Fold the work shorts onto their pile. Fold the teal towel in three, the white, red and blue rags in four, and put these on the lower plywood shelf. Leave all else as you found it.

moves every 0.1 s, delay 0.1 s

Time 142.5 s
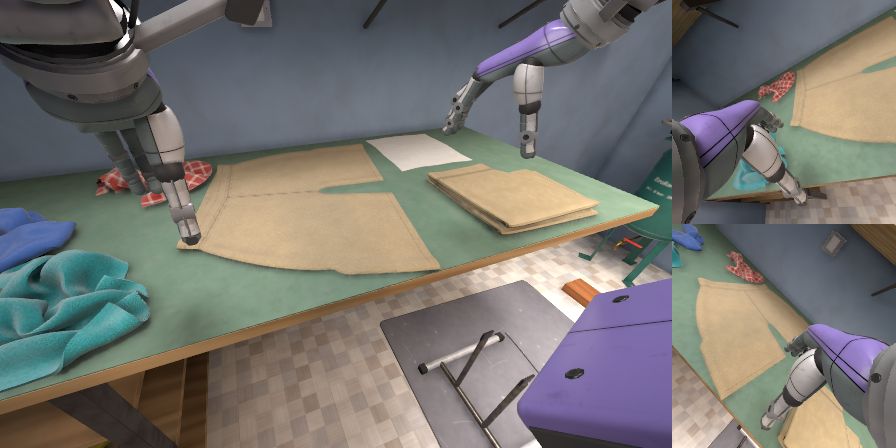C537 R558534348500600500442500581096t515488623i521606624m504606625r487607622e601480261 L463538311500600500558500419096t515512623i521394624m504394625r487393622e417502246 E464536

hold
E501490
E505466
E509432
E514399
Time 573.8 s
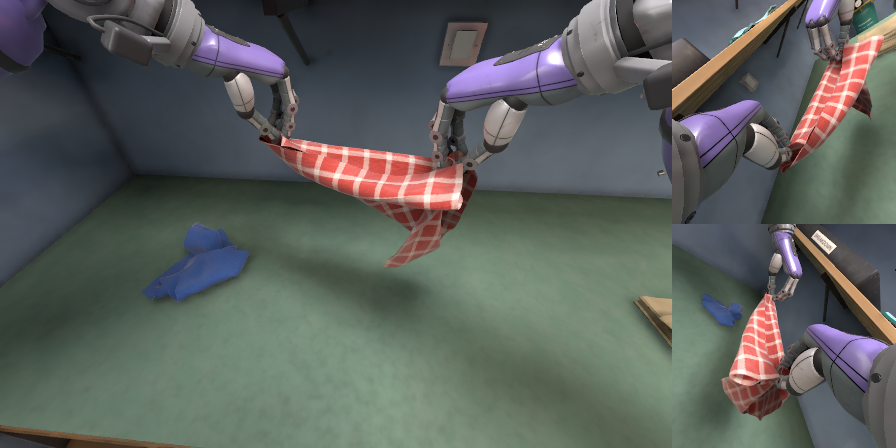C542 R539542324502597524430484570002t515539624i521555625m504557625r487551622e600554275 L482542346511597521416520449000t516455622i521442625m504441625r487447621e397512281 E508542

hold
hold
hold
hold
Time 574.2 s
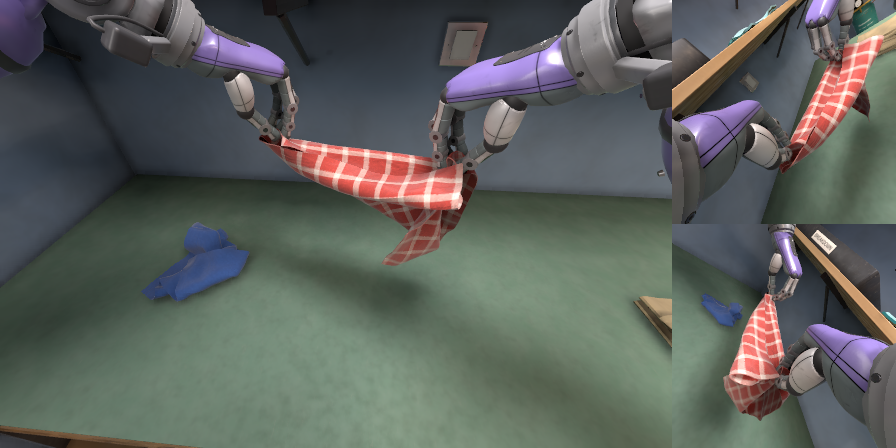C542 R539542324502597524430484570002t515539624i521555625m504557625r487551622e600554275 L482542346511597521416520449000t516455622i521442625m504441625r487447621e397512281 E508542

hold
hold
hold
hold
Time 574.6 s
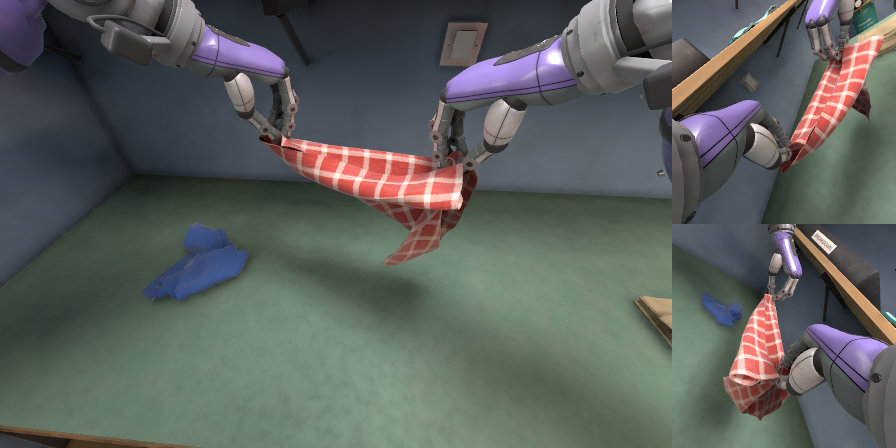C542 R539542324502597524430484570002t515539624i521555625m504557625r487551622e600554275 L482542346511597521416520449000t516455622i521442625m504441625r487447621e397512281 E508542

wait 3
R501500499
R502500499
R503500499
hold
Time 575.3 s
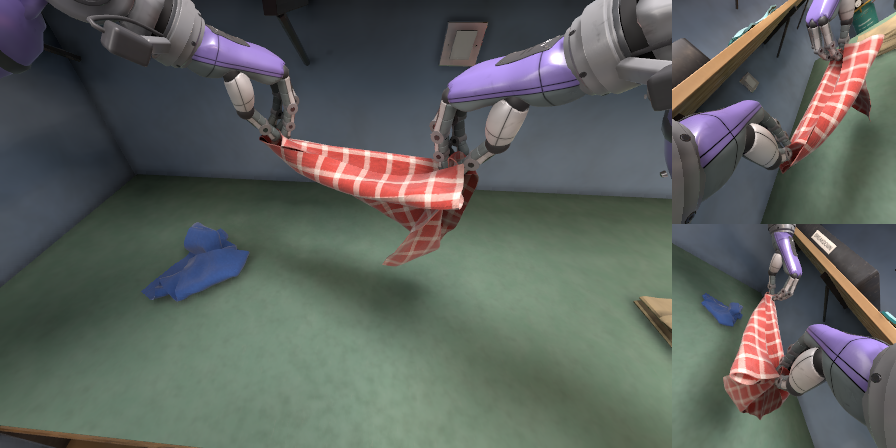C542 R540542324502597524430484570002t515539624i521555625m504557625r487551622e600554274 L482542346511597521416520449000t516455622i521442625m504441625r487447621e397512282 E508542

R502500499
R502500499
R503499499
hold
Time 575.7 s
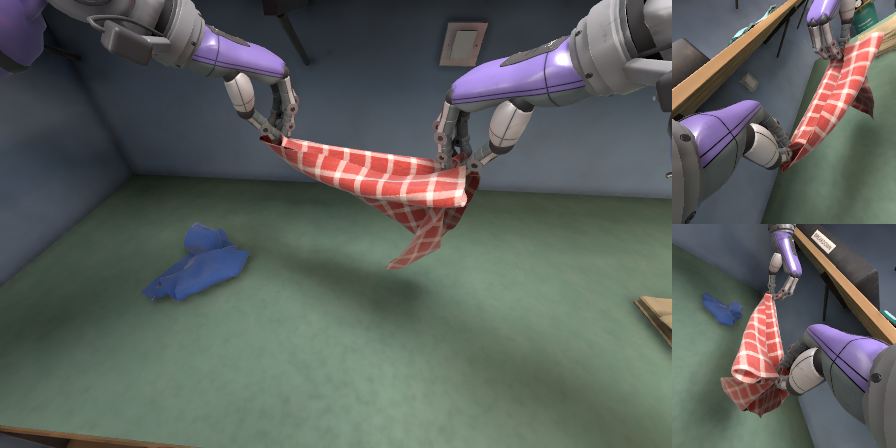C542 R540542324502597524430484570003t515539624i521556625m504558625r487551622e600554274 L482542346511597521416520449000t516455622i521441625m504441625r487447621e397512281 E508542

R502500500
R502500500
R503500499
hold
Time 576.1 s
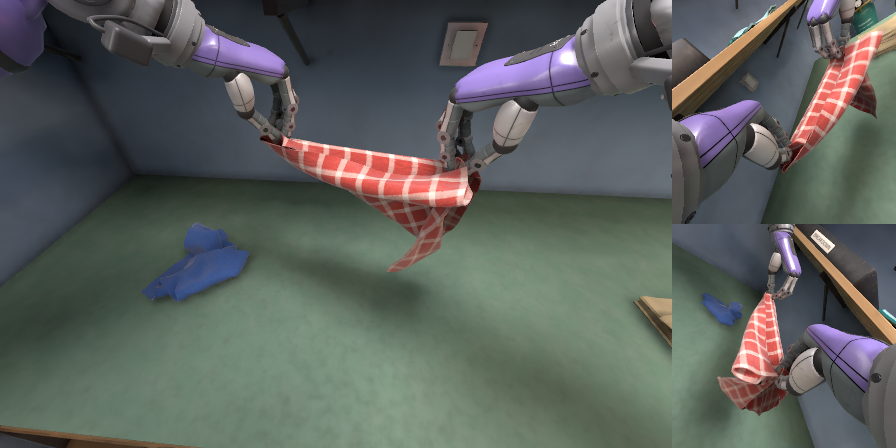C542 R541542324502597524430484570003t515539624i521556625m504558625r487551622e601554273 L482542346511597521416520449000t516455622i521441625m504441625r487447621e397512282 E508542

R502500499
R502500499
R502500499
R502500499
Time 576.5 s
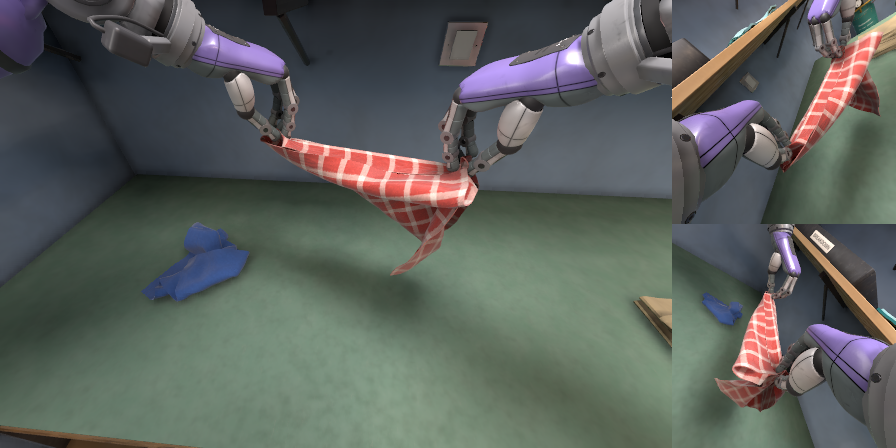C542 R542542323502597524430484570003t515539624i521556625m504558625r487551622e602554273 L482542346511597521416520449000t516455622i521441625m504441625r487447621e397512282 E508542

hold
hold
R501500500
hold
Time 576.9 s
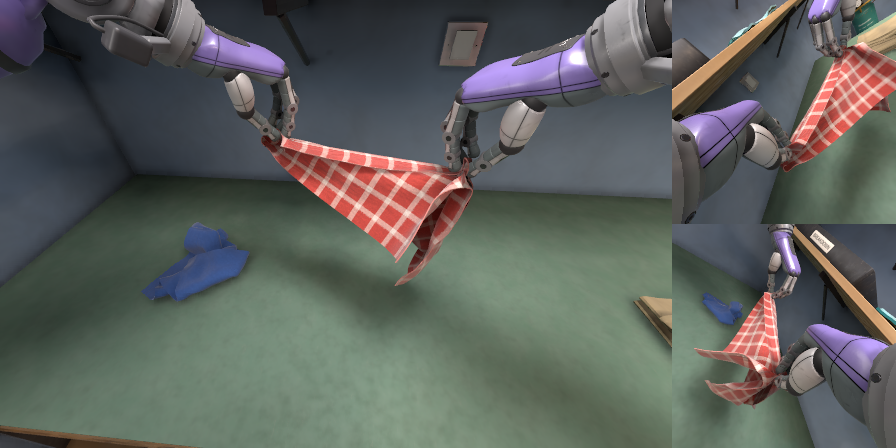C542 R542542323502597524430484570003t515539623i521556625m504557625r487551622e602554273 L482542346511597521416520449000t516455622i521442625m504441625r487447621e397512281 E508542

hold
hold
hold
hold
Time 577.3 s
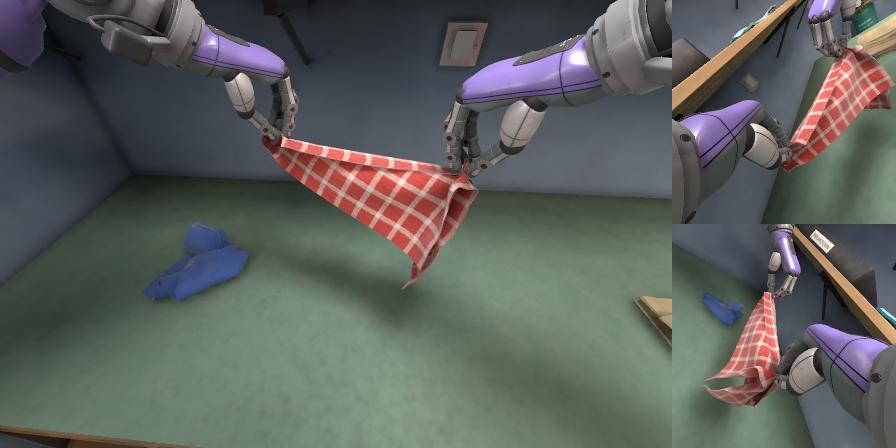C542 R543542323502597524430484570003t515539623i521556625m504557625r487551622e602554273 L482542346511597521416520449000t516455622i521441625m504441625r487447621e397512281 E508542

hold
hold
hold
hold
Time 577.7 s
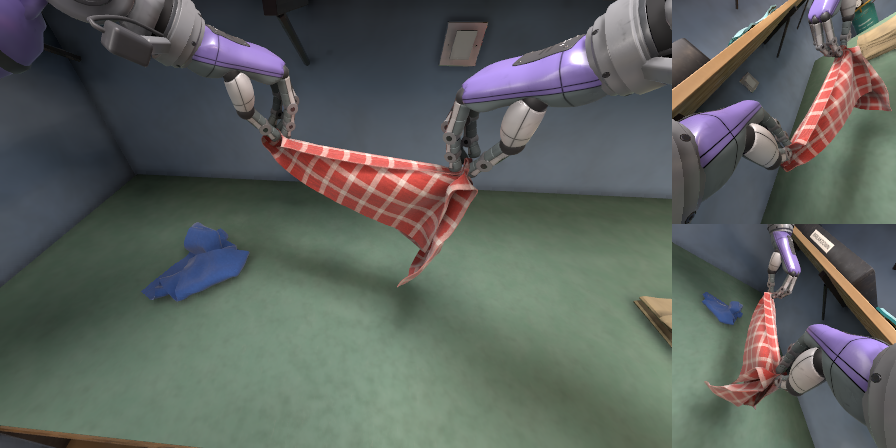C542 R543542323502597524430484570003t515539623i521556625m504557625r487551622e602554273 L482542346511597521416520449000t516455622i521441625m504441625r487447621e397512281 E508542

hold
hold
hold
hold
